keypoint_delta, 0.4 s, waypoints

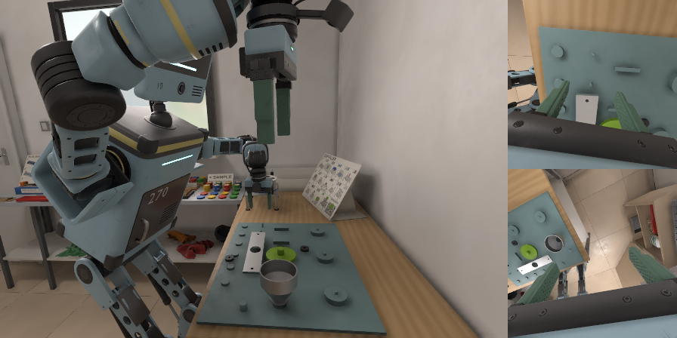R 31 23 363, 0 100 0, -29 0 -96, 110. L 11 384 1027, 3 100 6, 96 -1 -27, 71. Base. Camera 517, -1 21 98, 100 4 0

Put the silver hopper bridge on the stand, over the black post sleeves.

R500500500 L476570360505498515499501490 B500500500
